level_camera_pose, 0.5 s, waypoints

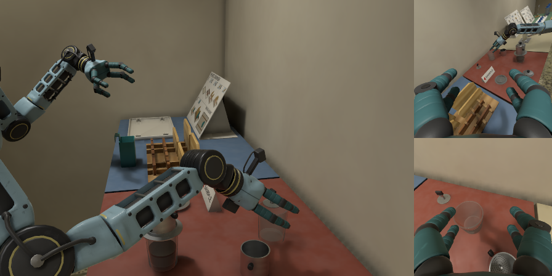R 147 378 656, 70 60 39, 48 0 -88, 91, tips 19 -54 131, 19 54 131, -19 54 131, -19 -54 131. L -287 164 1063, 80 30 -52, -60 32 -74, 88, tips 19 52 131, 19 -52 131, -19 -52 131, -19 52 131. Base. Camera 498, 0 32 95, 100 0 0
R537595414570560539548500412091t500500500i500500500m500500500r500500500 L428541516580530448440532426088t500500500i500500500m500500500r500500500 B500500500

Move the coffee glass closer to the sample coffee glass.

R526595418570561539548500412092i500500499m500500499r500500499
